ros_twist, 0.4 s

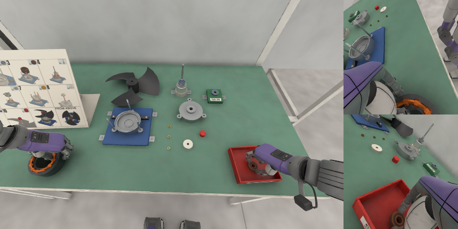R 279 -268 21, 0 0 -100, 84 54 0, 15, tips 15 26 124, 16 68 125, 6 45 63, -10 42 56. L 254 413 35, -9 26 -96, -40 88 27, 15, tips 15 -32 124, 20 -62 125, 4 -62 125, -13 -53 120. Base. Head 4 55. Camera 114 5 537, 57 4 -82, 8 -100 0

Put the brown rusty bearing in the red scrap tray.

right_twist: {linear: {x: 0.000, y: 0.000, z: 0.000}, angular: {x: 0.00, y: 0.00, z: 0.00}}
right_gripper: {position: 0.018}
right_thumb: {thumb_x: -0.003, thumb_y: -0.029, thumb_z: 0.006}
right_index: {index_x: -0.003, index_y: 0.028, index_z: 0.005}
right_middle: {middle_x: 0.000, middle_y: 0.000, middle_z: 0.000}
right_ring: {ring_x: 0.000, ring_y: 0.000, ring_z: 0.000}
left_twist: {linear: {x: 0.000, y: 0.000, z: 0.000}, angular: {x: 0.00, y: 0.00, z: 0.00}}
left_gripper: {position: 0.001}
left_thumb: {thumb_x: 0.000, thumb_y: 0.000, thumb_z: 0.000}
left_index: {index_x: 0.000, index_y: 0.000, index_z: 0.000}
left_middle: {middle_x: 0.000, middle_y: 0.000, middle_z: 0.000}
left_ring: {ring_x: 0.000, ring_y: 0.000, ring_z: 0.000}
cmd_vel: {linear: {x: 0.000, y: 0.000}, angular: {z: 0.000}}
head: {pan: 0.00, tilt: 0.00}
